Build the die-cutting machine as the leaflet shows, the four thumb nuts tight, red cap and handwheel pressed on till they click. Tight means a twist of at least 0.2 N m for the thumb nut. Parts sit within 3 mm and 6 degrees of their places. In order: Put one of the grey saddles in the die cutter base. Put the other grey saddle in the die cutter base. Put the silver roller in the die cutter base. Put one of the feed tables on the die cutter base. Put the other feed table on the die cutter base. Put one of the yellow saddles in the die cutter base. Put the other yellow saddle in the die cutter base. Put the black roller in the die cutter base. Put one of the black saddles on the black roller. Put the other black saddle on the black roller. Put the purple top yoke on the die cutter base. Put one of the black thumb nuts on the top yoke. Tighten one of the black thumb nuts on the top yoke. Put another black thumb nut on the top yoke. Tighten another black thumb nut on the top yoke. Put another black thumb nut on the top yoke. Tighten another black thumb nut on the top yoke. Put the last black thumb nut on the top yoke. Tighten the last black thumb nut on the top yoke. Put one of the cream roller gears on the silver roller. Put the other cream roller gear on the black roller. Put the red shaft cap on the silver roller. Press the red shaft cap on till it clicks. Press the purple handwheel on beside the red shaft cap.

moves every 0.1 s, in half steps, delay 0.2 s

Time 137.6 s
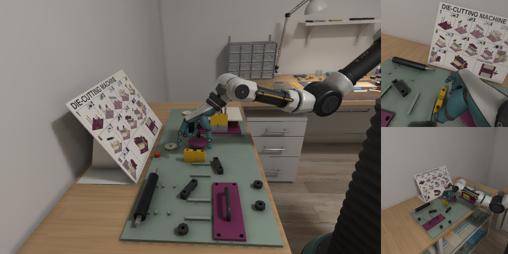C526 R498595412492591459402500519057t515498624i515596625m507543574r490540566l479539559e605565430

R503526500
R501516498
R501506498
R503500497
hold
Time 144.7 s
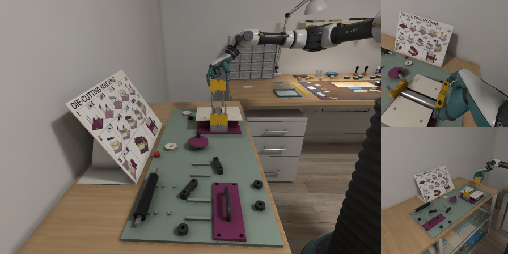C526 R527569504497591458400500508043t515506624i515585626m507545563r490543556l478541551e633526510

R503506497
R503506497
R504504498
R504500498
hold
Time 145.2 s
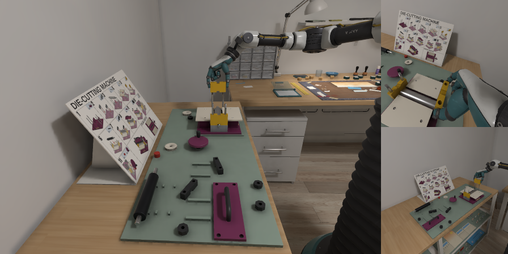C526 R527571504497591458400500508043t515506624i515585626m507545563r490543556l478541551e633528510

hold
hold
R504504498
R504514498
R503530497
R503540497
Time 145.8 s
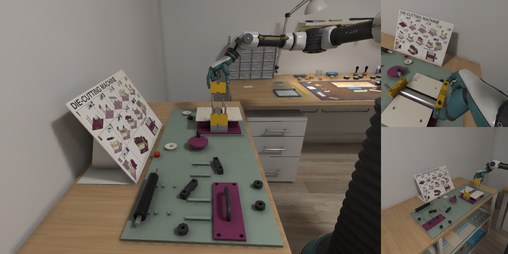C526 R527572504497591458400500508043t515506624i515585626m507545563r490543556l478541551e633529510

R504552498
R504550498
R504546498
R504542498
R503532497
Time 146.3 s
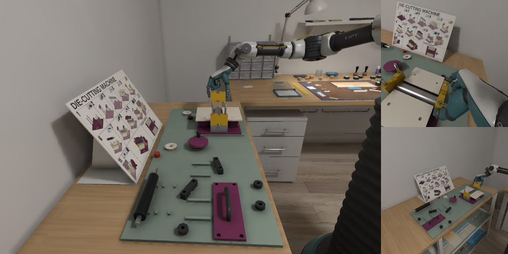C526 R527585504497591458400500508043t515507624i515585626m507545563r490543556l478541551e632538506

R503520497
R504510498
R504504498
hold
hold
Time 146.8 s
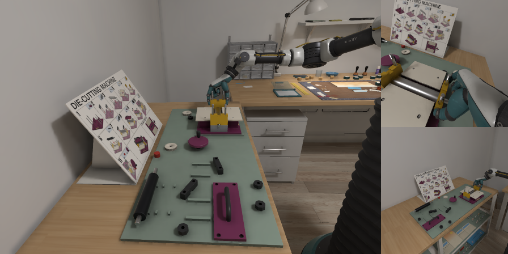C526 R527592504497591458400500508043t515507624i515585625m507545563r490543556l478541551e632542504

Rt502523498i501477497
Rt501508500i501492500
Rt500499500i500501500
Rt500497500i501503500
Rt500495500i500504500
Rt500494500i500506500m500499505r500498504l500500503
Rt500497500m500498507l500499503
Rm500498508r500498507l501498506
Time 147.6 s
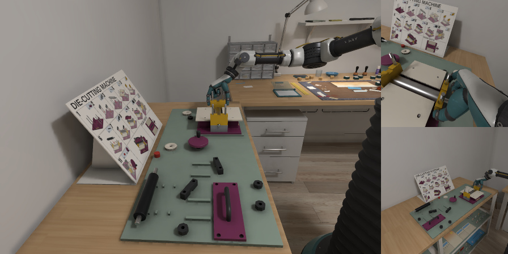C526 R527592504497591458400500508052t515501625i515591625m507545564r490542557l478541552e632542504

Rm500500506l500499503
R503490497r500500504l500500503
R503482497m500501502r500500502l500500502
R503470500r500500502
R503460500m500500501r500500502
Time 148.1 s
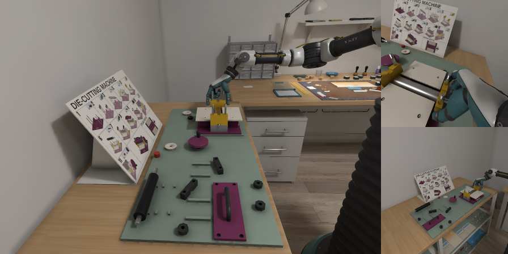C526 R527591503497591458400500508053t515500625i515594625m507544573r490541564l478540558e632541504

R504452498l501500501
R503450497
R503450497l500499501
R503450497
R504452498
